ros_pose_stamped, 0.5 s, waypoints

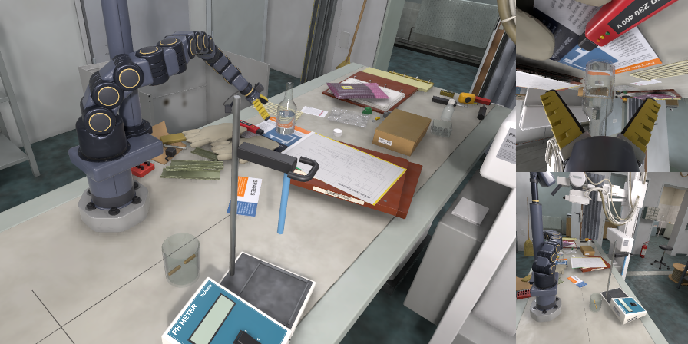R -10 603 84, 53 49 -70, -68 74 0, 88. Camera 735 -352 656, -52 64 -57, 75 66 6
pose: {position: {x: -0.0097, y: 0.6034, z: 0.0839}, orientation: {x: -0.335, y: 0.859, z: 0.142, w: 0.362}}
gripper: {position: 0.0881}

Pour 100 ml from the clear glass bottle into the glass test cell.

pose: {position: {x: 0.0325, y: 0.6352, z: 0.0696}, orientation: {x: -0.334, y: 0.859, z: 0.142, w: 0.362}}
